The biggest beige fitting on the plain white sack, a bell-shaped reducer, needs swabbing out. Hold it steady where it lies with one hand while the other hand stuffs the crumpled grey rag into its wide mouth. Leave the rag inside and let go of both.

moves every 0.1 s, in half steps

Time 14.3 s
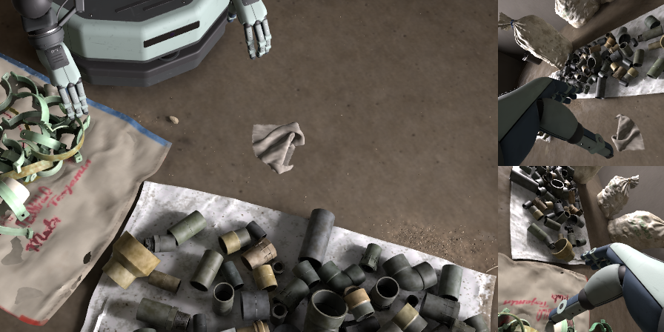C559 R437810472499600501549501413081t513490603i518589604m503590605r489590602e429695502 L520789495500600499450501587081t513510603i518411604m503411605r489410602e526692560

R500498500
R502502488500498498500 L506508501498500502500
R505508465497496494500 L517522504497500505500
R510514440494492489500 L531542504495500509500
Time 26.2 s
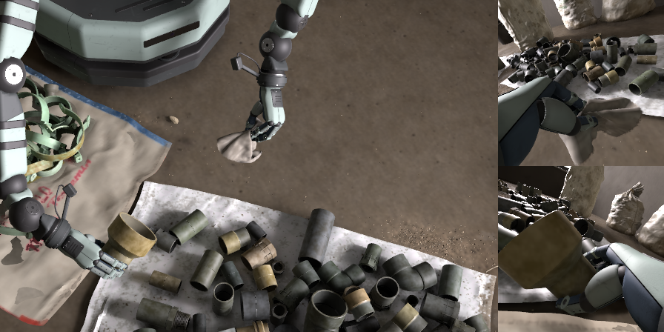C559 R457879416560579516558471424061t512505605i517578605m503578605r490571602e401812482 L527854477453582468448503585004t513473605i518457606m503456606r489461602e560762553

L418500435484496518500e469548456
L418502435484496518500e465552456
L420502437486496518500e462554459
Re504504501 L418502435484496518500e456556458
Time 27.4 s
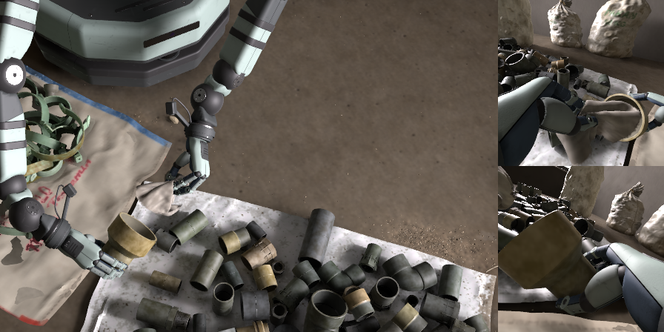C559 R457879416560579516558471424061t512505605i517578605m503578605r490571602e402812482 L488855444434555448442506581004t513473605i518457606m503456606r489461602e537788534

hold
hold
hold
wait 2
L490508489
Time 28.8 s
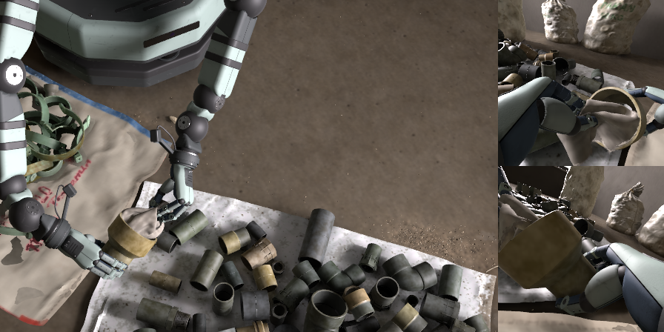C559 R457879416560579516558471424061t512505605i517578605m503578605r490571602e402812482 L480864433434554449442506581004t513473605i518457606m503456606r489461602e520802531

L470500488
L470498488
L474498490t503468485r500501500
L483496494t502476490i498512494m501505496r500496500
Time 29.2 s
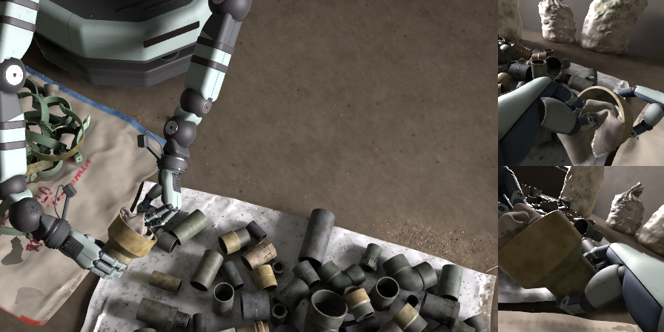C559 R457879416560579516558471424061t512505605i517578605m503578605r490571602e402812482 L473865430434554448442506581004t513473605i518457606m503456606r489461603e512804531

Lt500494497i500494500m500493498r500490500
Lt500507499i501486500m500486499r500484500
L500498502t500510500i503483500m500486499r500482500
Lt500512500i502487498m500489499r501488499
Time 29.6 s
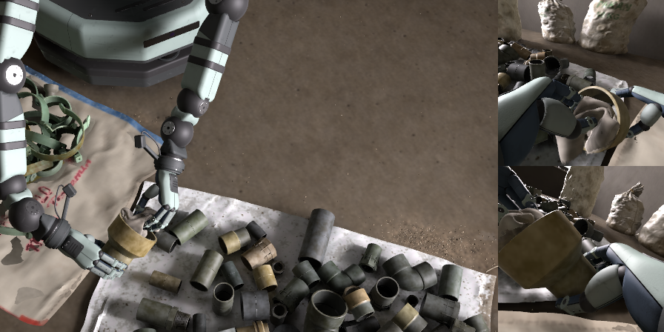C559 R457879416560579516558471424061t512505605i517578605m503578605r490571602e402812482 L473864430434554448442506581014t513474604i517448606m503446605r489449603e512805531

Lt500506500i500495499m500496500
Lt500501500
L502496502i500501501
L508486511
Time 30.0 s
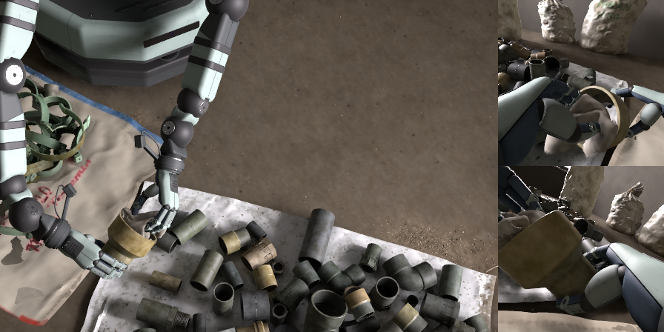C559 R457879416560579516558471424061t512505605i517578605m503578605r490571602e402812482 L473864430434554448442506581029t513481604i518439605m503440605r490440602e512804531

Rt504529496 L515472520i500501500
L518464528
L515464532500500502500
L509468535503502508500
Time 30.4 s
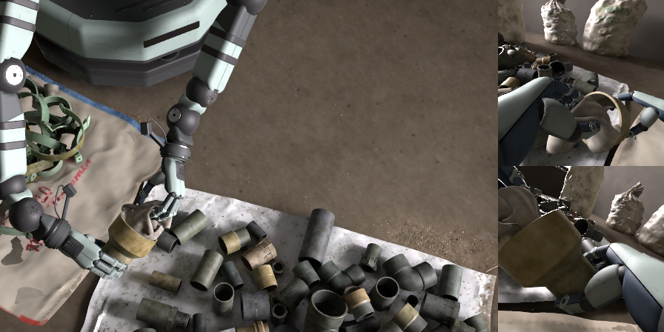C559 R457879416560579516558471424061t514504605i517578605m503578605r490571602e402812482 L476858435434554448441506581028t513481604i518440605m503440605r490440602e523795530

L503472538506504515500
L496474545509506523500
L489476552510506529500
L486478555511506533500
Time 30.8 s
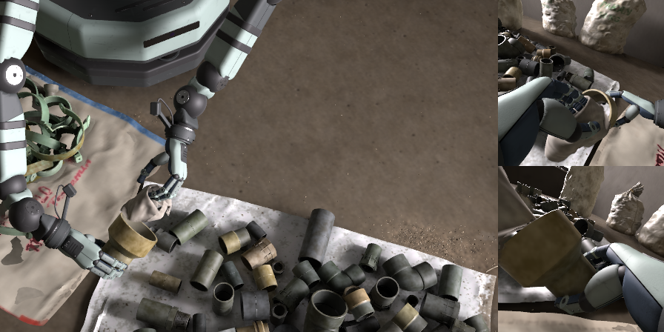C559 R457879416560579516558471424061t514504605i517578605m503578605r490571602e402812482 L475853445424546453444492583028t513481604i518440605m503440605r490440602e533790532

L486478557511506533500
Rt501529496 L488476556511508533500e546504524
L488478556511508533500
L488480554511506533500
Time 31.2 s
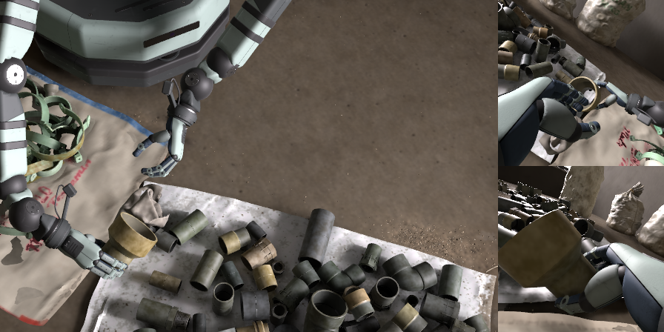C559 R458879416560579516558471424061t513504605i517578605m503578605r490571602e402812482 L472848457413529460453472584028t513481604i518440605m503440605r490440602e543789537

L487480548510506529500
L489486538509506521500
L494490527507504517500
L498494514
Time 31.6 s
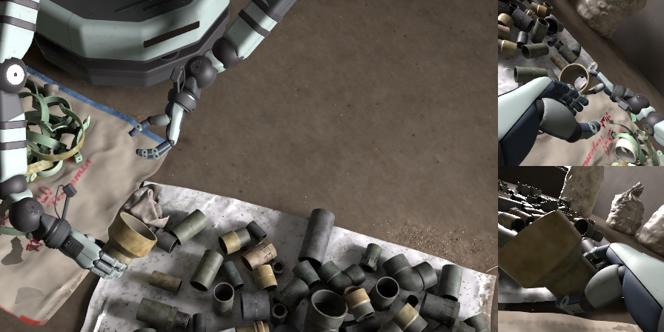C559 R457879416560579516558471424061t513504605i517578605m503578605r490571602e402812482 L469844466408516465461459583028t513481604i518440605m503440605r490440602e548790541

L499496504
hold
L500498500
hold
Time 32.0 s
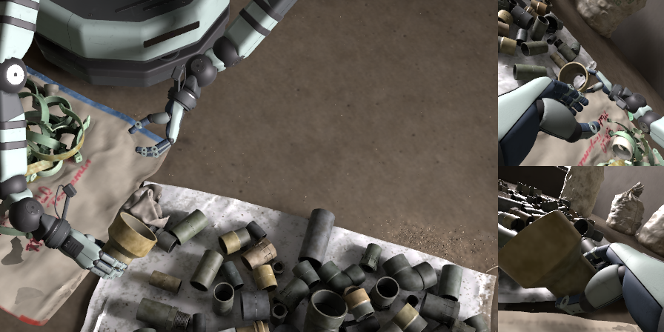C559 R457879416560579516558471424061t513504605i517577605m503578605r490571602e402812482 L469844466407515465462459583028t513481604i518440605m503440605r490440602e548790541

hold
Lt504498500i500496501
Lt524487498i501480500m500489503r499496501
Lt540470488i503461493m500470502r498479502
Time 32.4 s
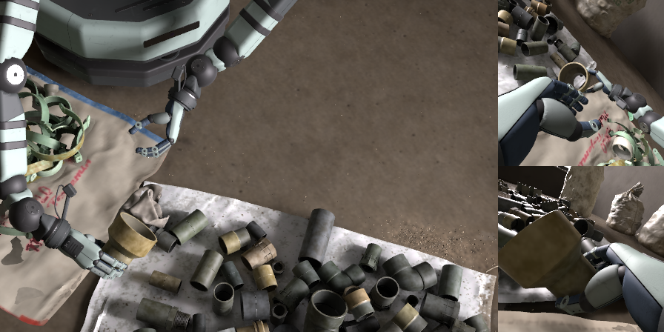C559 R457879416560579516558471424061t513504605i517577605m503578605r490571602e402812482 L469844466407515465462459583030t520478605i518434606m503438606r490439602e548790541

Lt539455474i504453483m500444489r497460496
Lt518448463i504460478m500446480r497451484
Lt495457467i502478484m501464480r497461480
Lt490476481i501490491
